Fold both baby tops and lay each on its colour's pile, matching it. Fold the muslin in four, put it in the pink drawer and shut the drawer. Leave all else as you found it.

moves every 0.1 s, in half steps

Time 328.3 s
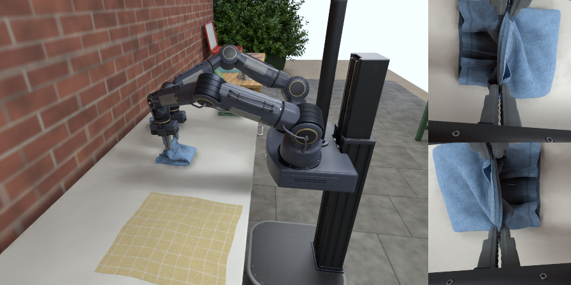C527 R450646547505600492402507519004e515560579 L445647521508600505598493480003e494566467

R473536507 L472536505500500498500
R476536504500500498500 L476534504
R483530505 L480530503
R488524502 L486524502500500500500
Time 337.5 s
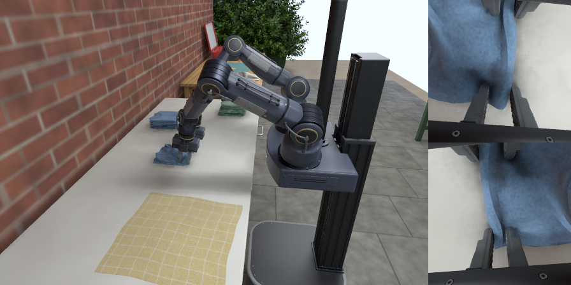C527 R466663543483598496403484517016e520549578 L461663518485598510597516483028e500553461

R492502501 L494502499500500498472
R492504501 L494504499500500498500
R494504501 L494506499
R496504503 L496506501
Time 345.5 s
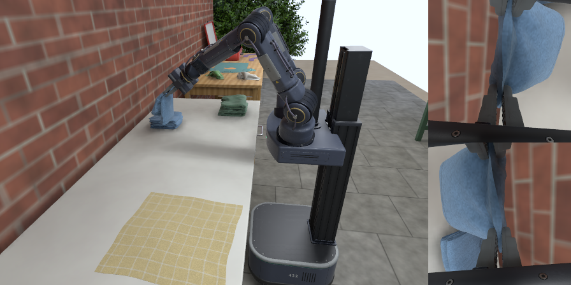C527 R444597593422562506439421510006e555521609 L440597568424562519561579490006e534524508

B500432501
B500436501
B500442501
B500449501
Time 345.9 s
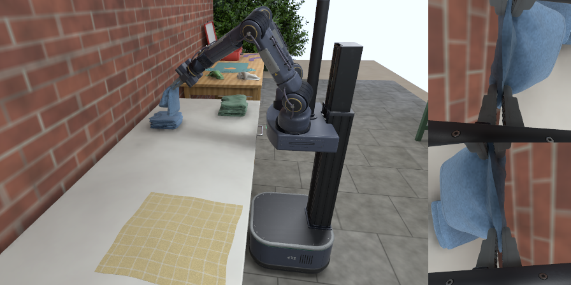C527 R448597618422562506439421510006e559521637 L444597592424562519561579490006e539524535

B500457501
B500466501
B500475501
B500487500
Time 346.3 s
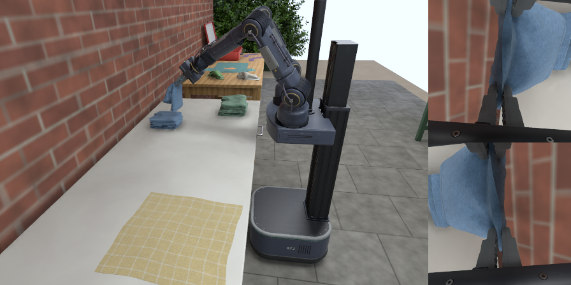C527 R450597634422562505439421510006e561521652 L446597609424562519561579491006e541524550

hold
hold
hold
hold
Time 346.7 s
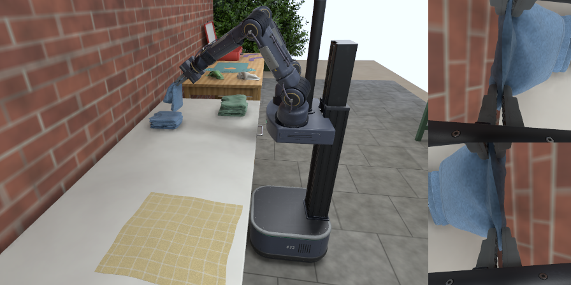C527 R451597635422562506439421510006e561521653 L446597610424562519561579491006e541524551

hold
hold
hold
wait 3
R492498503 L492498503
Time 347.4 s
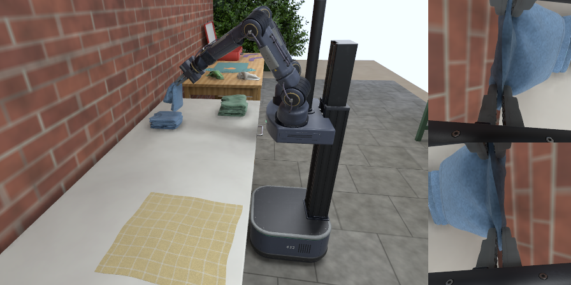C527 R451597636422562506439421510006e561521653 L446597610424562519561579491006e541524551

R481500509 L481500509
R470502513500502500500 L470500513500502500500
R464500514 L462502516
R460500515 L458500515500502500500
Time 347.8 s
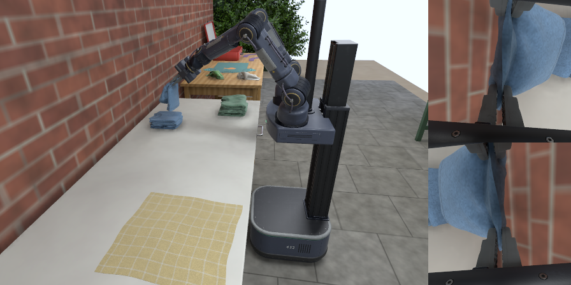C527 R443598638422562506439422510006e557524654 L439598613424562519562578490006e537527553

R460502517 L458502515500502500500
R460504515500502500500 L458502515
R460502515 L458504513500502502500
R458502513500502500500 L458504513
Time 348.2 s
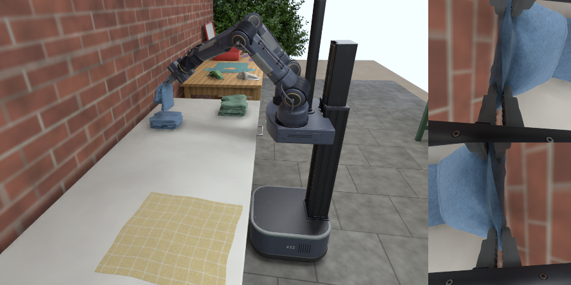C527 R435599641422563507438422511006e550529657 L431599616425563520562578489006e530533555

R457504511 L457504511500502500500
R457504509 L457504509
R457504509500500500500 L455504509500502500500
R459504509 L457504509500502500500
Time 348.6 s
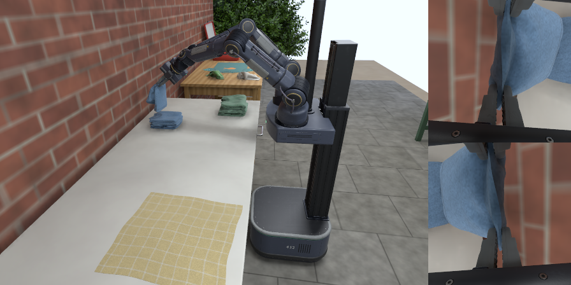C527 R424600643423563507438423511006e543536659 L420600618426563521562577488006e523541557

R457506507500500498500 L457504509
R457506507 L457506507500500498500
R457508509 L457508507
R459512507498500500500 L459512507
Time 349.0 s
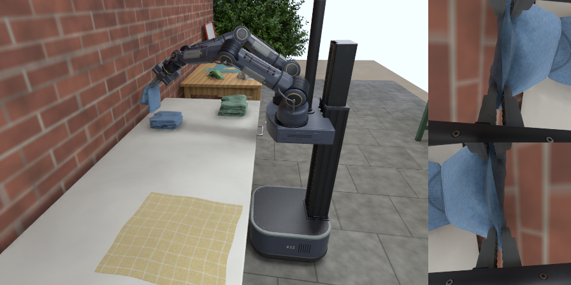C527 R415602645424564507436424512006e535546660 L410602620427565521564576488006e516551561

R461516508 L463516508500500500500
R468524505500500500500 L470524505
R477532506 L476532504
R486534502500500500500 L484534503
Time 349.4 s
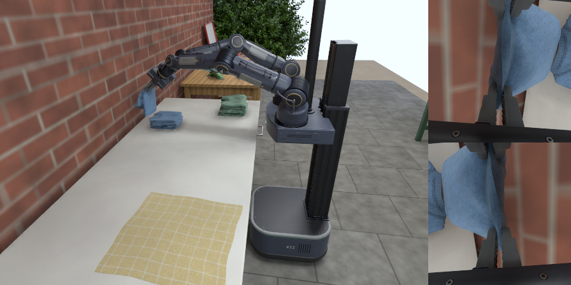C527 R408609646425565507436424512006e529556659 L403609621427565521564576488006e512561565

R492532501 L492532501500500500500
R498524500 L498524498
R500516500 L500518500
R502506500
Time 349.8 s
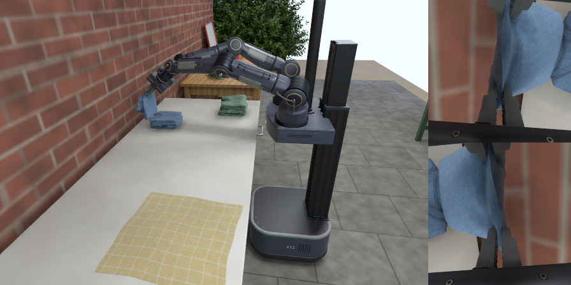C527 R407614646425565507436424512006e527560658 L402614621428566521565575488006e511565567

hold
hold
hold
hold
hold
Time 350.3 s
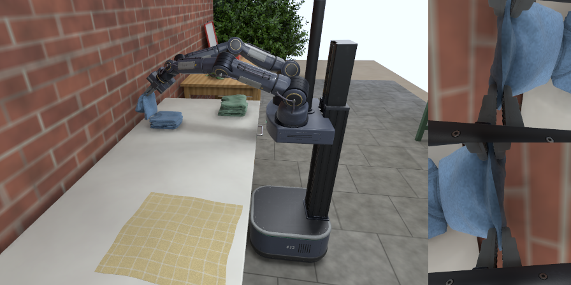C527 R407614646425565507436424512006e527560658 L402614621427566521564575488006e511565567

hold
L504498497
hold
hold
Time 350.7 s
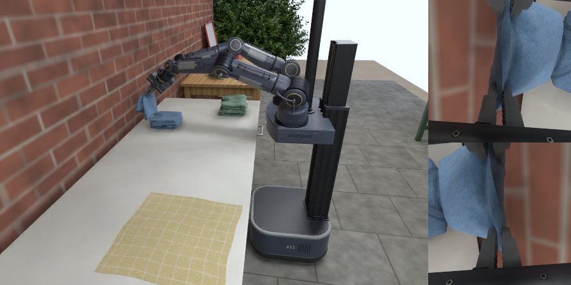C527 R407614646425565507436424512006e527560658 L402614621427566521564575488006e511565567

hold
hold
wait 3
R506504501 L508502501500498502500
R512510500500500502500 L512508500
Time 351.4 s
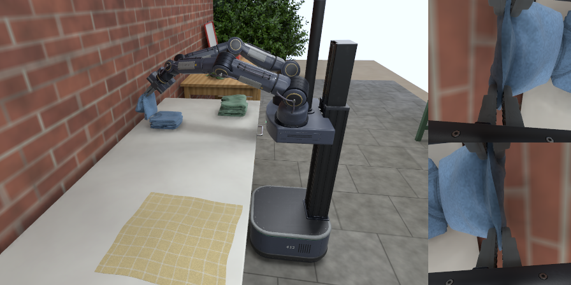C527 R407614646425565507436424512006e527560658 L402614621427565521564575488006e511565567

R518516499501500504500 L518514499501498504500
R522518497501500504500 L524520496501500504500
R525518494503500504500 L528518496501500506500
R527514494503500506500 L528514496501500506500
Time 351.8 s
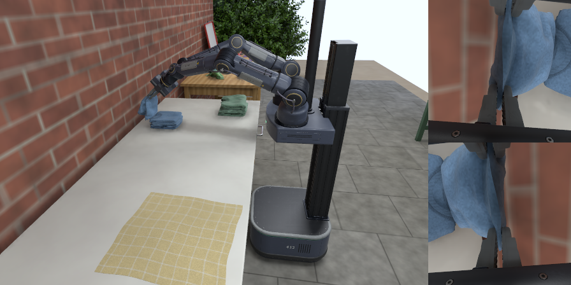C527 R411618646423563507438423512006e529555658 L406618621425563521562578489006e513560565

R528514496501500506500 L528512496501500506500
R528514496501500506500 L530514495501500506500e511478504
R530516495501500506500 L530516495501500506500
R529516493501500508500 L528516496501500506500
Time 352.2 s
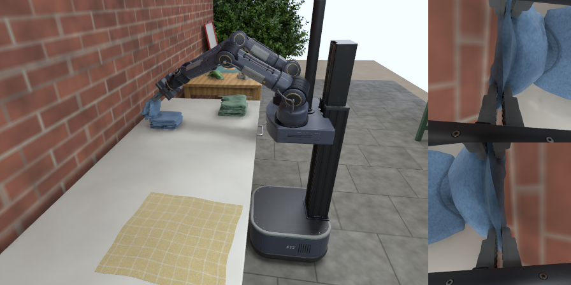C527 R416621645421560508440420511006e532549651 L411621620423560521559580489006e516553566

R527514494 L528514496501500506500
R527516494503500506500 L527514494501500506500
R528520498503500506500 L527514494501498508500
R530518495501500506500 L527518494501498506500
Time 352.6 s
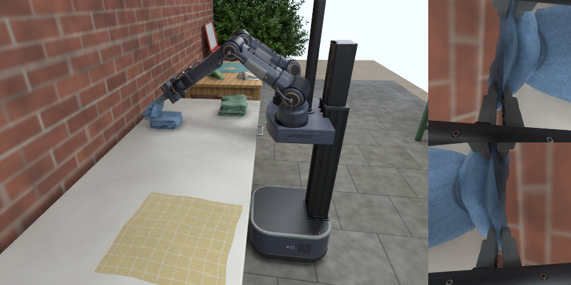C527 R421625644418557508444418510006e535548633 L417624619420557521556582490006e521548574

R528514498501502506500 L528518496501500506500
R526514496501502508500 L527518494501500506500
R524516496503502508500 L525516494503500508500
R524516498503500508500 L524518496503500508500
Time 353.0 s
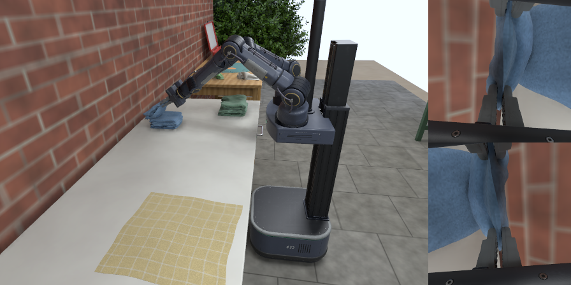C527 R427630643416553509448415510006e539557612 L423629618418553522552585491006e520548569

R524518498501500508500 L524518498501500508500
R524518498501500508500 L524518498501500508500
R522520497501500508500 L524518496501500508500
R522520497501500508500 L522520497501500506500
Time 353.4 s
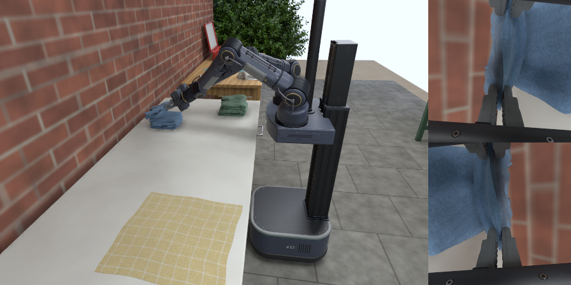C527 R432634642413548509452413509006e541566601 L428633617415548522547588492006e517550564

R522522498501500506500 L522522497501500506500
R522522497501500506500 L522520498501500508500
R522522497501500508500e515554465 L522522497501500508500
R520522497503500508500e513556470 L520522497501500506500
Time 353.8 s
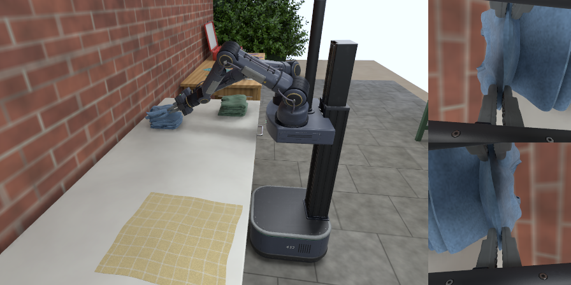C527 R436639642411544509456410508006e544576594 L432638616413544523543590492006e515554562

R518522497501500506500e512548476 L518522497501500506500
R516518499501500504500e509542482 L516520497501500506500
R512512500501500504500e506528489 L512512498
R508508501e501520496 L510508500
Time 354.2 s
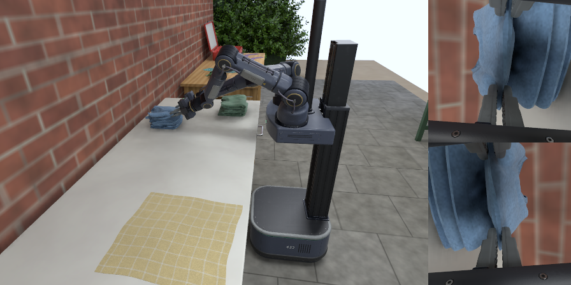C527 R439643641410542510459409507006e547585590 L434643616412541523540591493006e513557561

R506504499500500502500 L506502501500500502500
hold
hold
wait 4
L500500502
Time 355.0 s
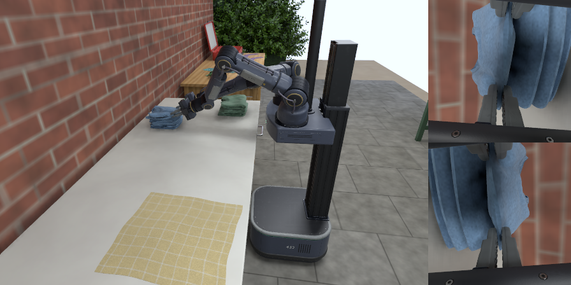C527 R440644641409541510460409507006e547586589 L435643616411540523540591493006e513558561

hold
hold
hold
R505498503 L506498501
R509498507 L509498503
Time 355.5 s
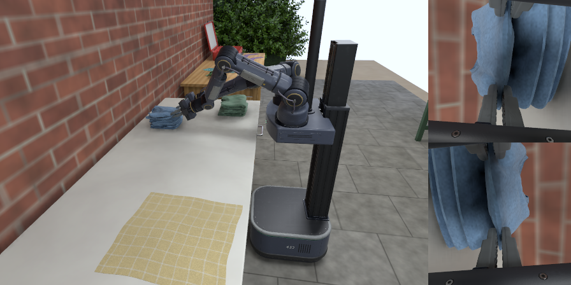C527 R440644641409541510460409507006e547586589 L436644616411540523540591493006e513558561

R511498504 L511498502
R510498500 L510498500
hold
R504500501 L504498499
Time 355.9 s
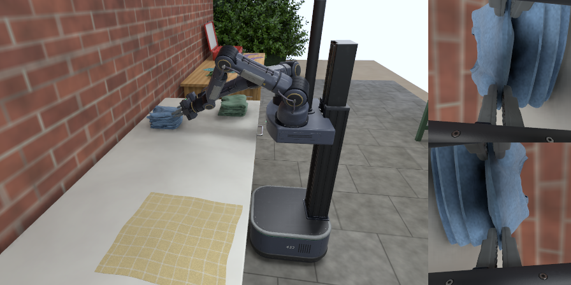C527 R441644641409541510460409507006e548586588 L437644616411540523540591493006e513558562

hold
hold
R502496502498500500516 L502498500500502500516
hold
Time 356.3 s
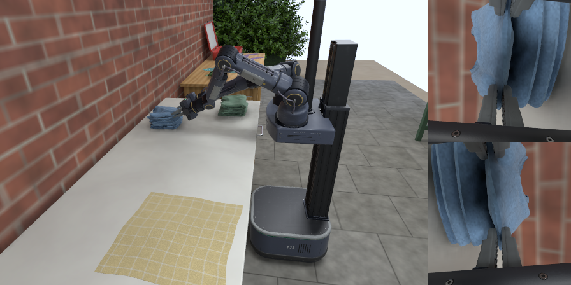C527 R441643642409541509460409508006e548586588 L437644616412541524540591493006e513557561

L502496500
R504498499 L504496501498500500500
R512496498 L510496500
R520496497 L518496497
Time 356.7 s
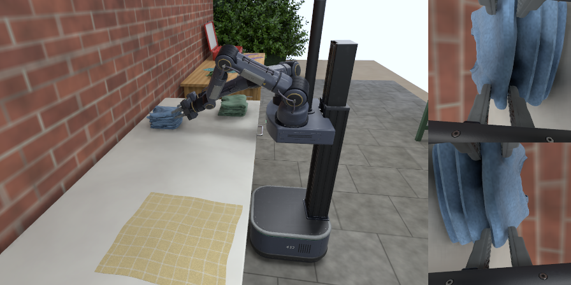C527 R443643641409541509460409508022e548586588 L438643616412541523540591492022e513557561

R528496496 L528496496500500498500
R534498495500498498500 L534498495499500496500
R538496494499500494500 L538496494499500496500
R541494493499500494500 L541494493499500496500
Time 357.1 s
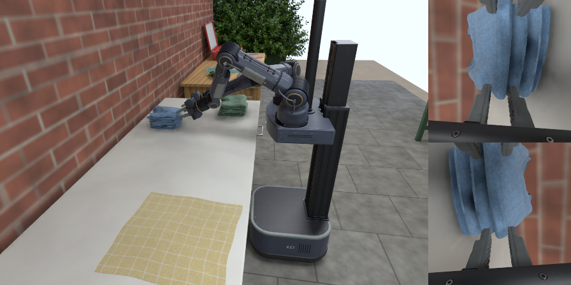C527 R449643640410542509458409508022e552583585 L444643615413543523542590492022e515554560

R541490493499500494500 L541488493499500494500
R538488494499500492500 L538486494498500490500
R526482498498500490500 L526482496498500490500
R518478501498500488500e503442516 L519480493498498488500
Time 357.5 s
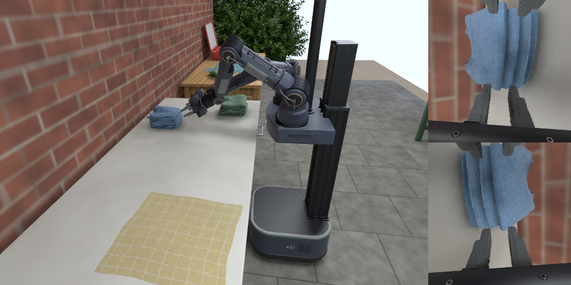C527 R456641639412547509453412509022e555575584 L451640613415548523547588491022e518548558

R517472505497498484500e499424529 L515472492495498485500
R517466505495498483500 L515464490495500483500
R515462508495500481500 L513462490497500480500e543448501
R511464506497500478500 L509464491497498480500
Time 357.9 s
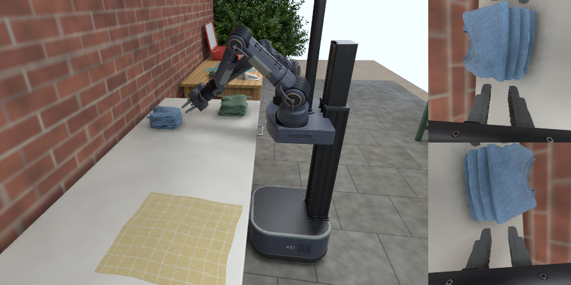C527 R459633640420560507441420511022e556556593 L454633611423560521560580489022e526538557

R505464507497500478500 L501462492495498481500
R499464508497500480500 L497464492495500481500
R495470509497500484500e497420608 L493468495497500484500
R491472506498498488500e498448585 L492474499498500488500e515488506
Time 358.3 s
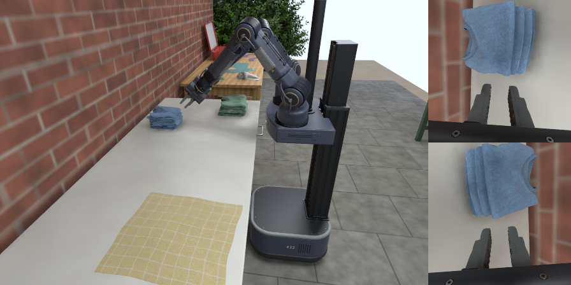C527 R459627642429570505431429512022e556535614 L453626609431570519569571487022e535530561

R490474504496498490500 L489478498498500488500
R489476506498500490500e496494515 L487478496498500488500
R487478508498500486500e494518475 L486476498498500486500
R487478508498500486500 L483478497498500486500
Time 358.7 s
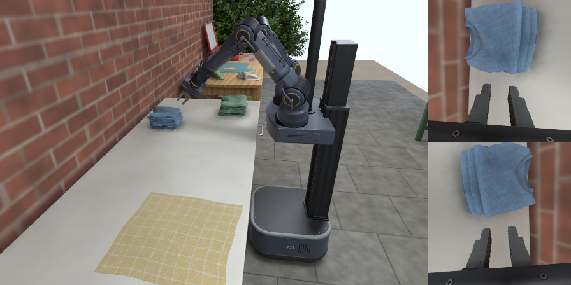C527 R455621643435576503425435513022e555533618 L449621609438576518575564487022e533530557

R489482506498500488500 L488484498498500490500
R494488503 L494490501497500494500
R499494504500500498500
L500496500500500500500
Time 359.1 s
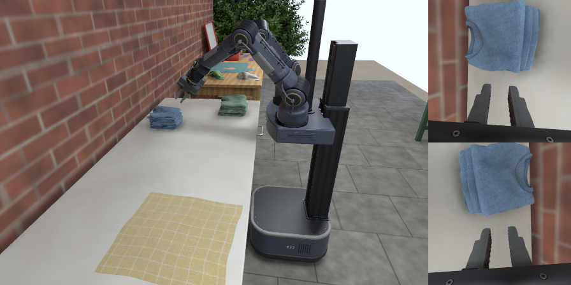C527 R454620644438578503422438514022e554536615 L448619609441579517578561486022e531532553

L502498502
hold
R507496505500500500528 L506498497500500500513
R517492518 L510494486500500498500
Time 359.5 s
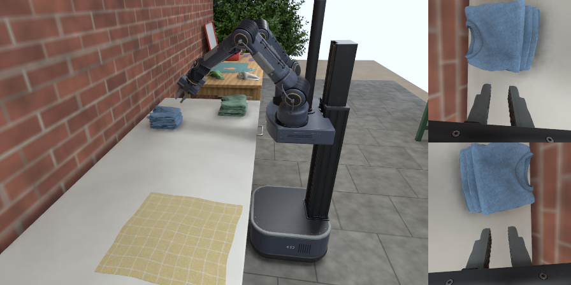C527 R454619645438579503422438514022e554536615 L448619608441579517578561486022e531532553

R527484532500500502500 L514486475499500496500
R538478545501500504500 L521482464499500494500
R547478551501500504500 L524482460499500492500
R549478553 L526480459499500492500
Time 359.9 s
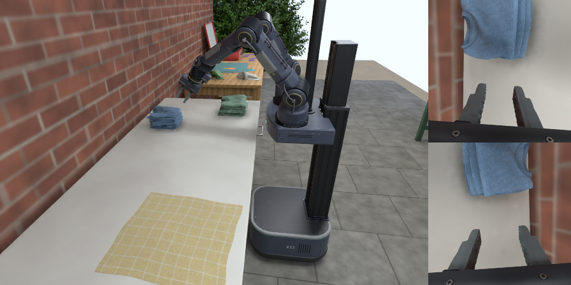C527 R461616653437577503424437513050e559528623 L451616602444581517580558486035e534529546

R551480553502500502500 L526482457499500492500
R551480553503500504500 L528482457499500492500
R553482550501500504500 L528484457499500492500
R555484552 L528484459499500492500
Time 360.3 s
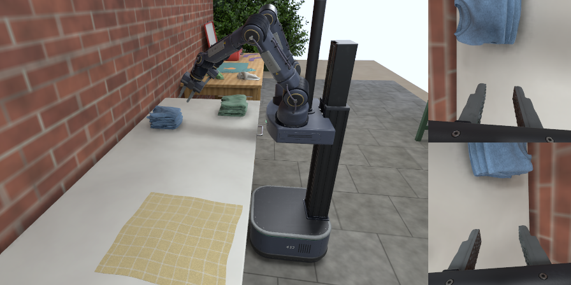C527 R473611665435576504425435513050e567520634 L458612592450585516584553485035e539527538

R555486550500500502500 L530486459499500492500
R556490548503500504500 L530486459499500492500
R558494547 L532486458498500490500
R560496547500502502500 L532486458498500490500
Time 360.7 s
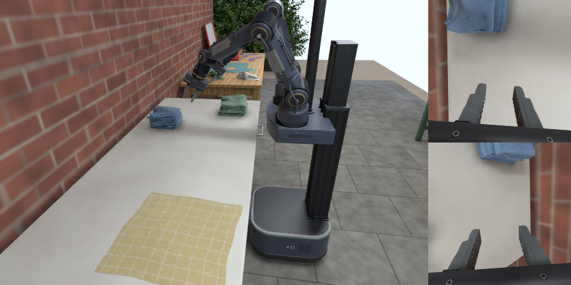C527 R485610676433574505427433512050e576514647 L464610583455588515587547485035e545524531

R562498547500502502500 L534488458499500492500
R561498541501500504500 L534490460499500492500
R563500540 L534490458499500492500
R564498542500500502500 L534490460499500492500
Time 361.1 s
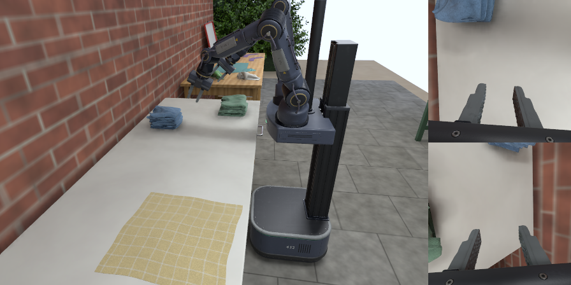C527 R496609684432573505428432512050e589511662 L470608575460590515589543485035e552522526

R563498539500500502500 L534490460497500492500
R562498535500500502500 L532490462497500492500
R555498530500500502500 L529492469499500492500
R540500522 L523496476
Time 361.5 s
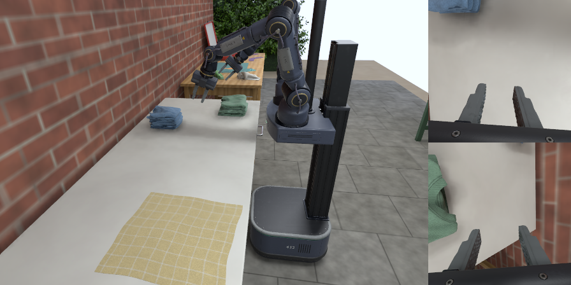C527 R510609692430571505429430512050e604512673 L477606567465593513592537484035e559520523

R526502512 L516496485500500498500
R522500509 L512498488500500498500
R522498509e508496487 L512496488499500496500
R524498510 L512496488
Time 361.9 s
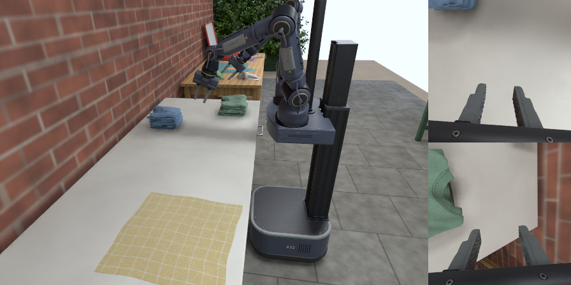C527 R514609694430572505429430512050e607512673 L480606565467593513592535484035e562519522

R524500510 L512496488500500498500
R530500513500500502500 L516498483500500498500
R541498518 L523496478499500496500
R544498519500500502500e491492455 L525494478499500494500
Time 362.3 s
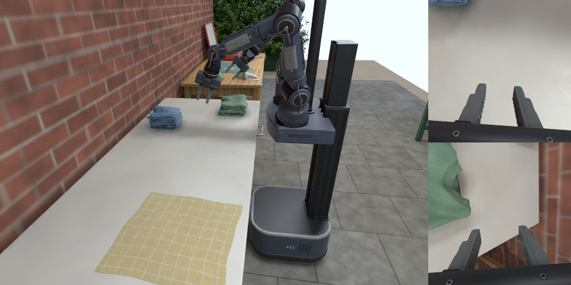C527 R521609697430571505430430512050e607511667 L483605561469594513593533484035e565518522

R535500515e488494465 L520496483
R522500511e491496481 L512498488
Re497498492
hold
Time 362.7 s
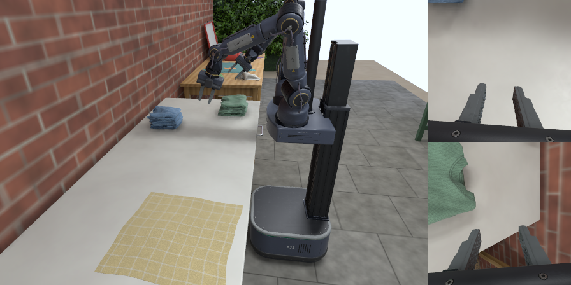C527 R524609699429571505430429512050e606510662 L485605559470595513594531484035e568518521

hold
hold
B498500500
B492500500
B483500499
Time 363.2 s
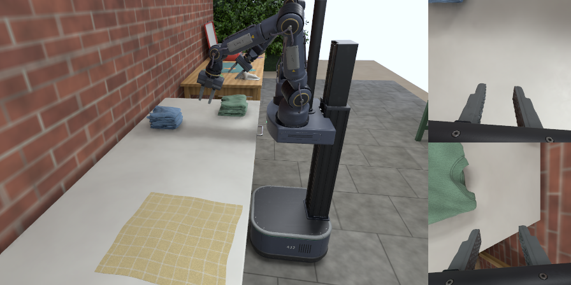C527 R525610699430571505430430512050e607510662 L486605559471595513594531484035e569518521

L506498499500500500500 B473500499
B465500499
L502498500 B456500499
B450500499
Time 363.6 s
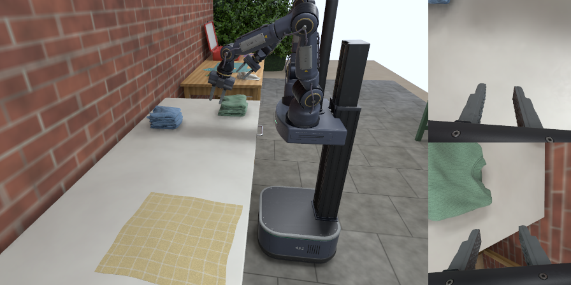C527 R540610697430571505430430512050e621510659 L500605557471595513594531483035e583518519

B444500499
B438500499
B435500498
B431500498
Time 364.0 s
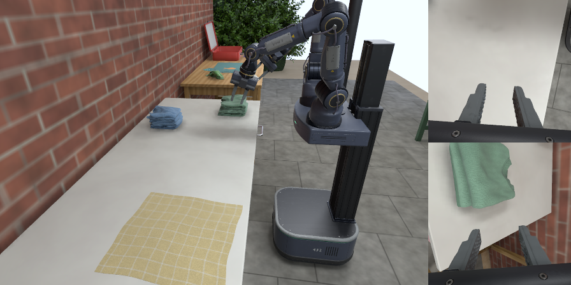C527 R562610694430571505430430512050e647510655 L522605554471595513594531483035e608518515

B431500498
B430500498
R500500500 B429500498
B431500499
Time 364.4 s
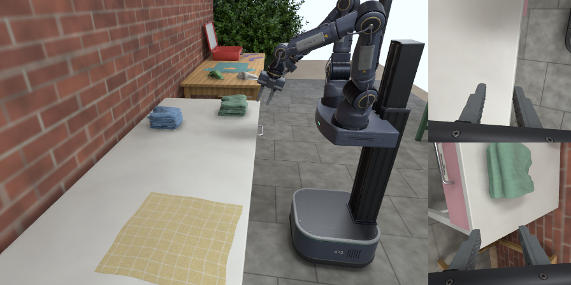C527 R592610690430571506430429513050e677510651 L551605550471595513593531482035e637518511

B433500499
B438500499
B446500498
B451500499
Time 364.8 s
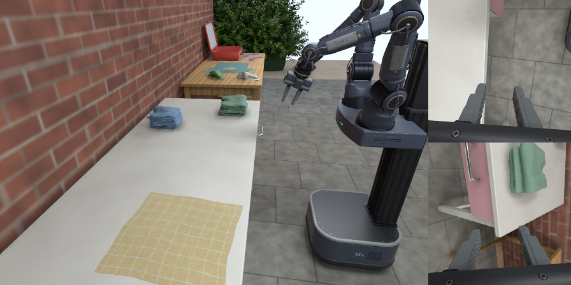C527 R623609685429571506430429513050e703510647 L581605546471595513593531482035e663518507

B460500499
B467500499
B475500499
B484500500
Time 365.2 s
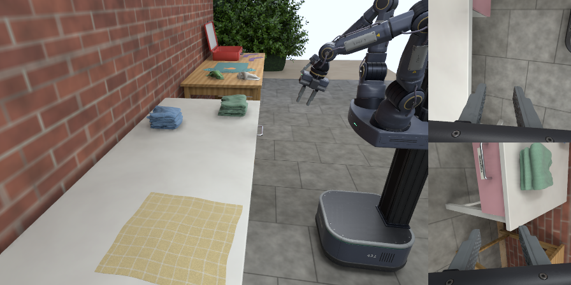C527 R638609683429571506430429513050e718510644 L596605544471595513593531482035e677518504

B494500500
hold
hold
hold
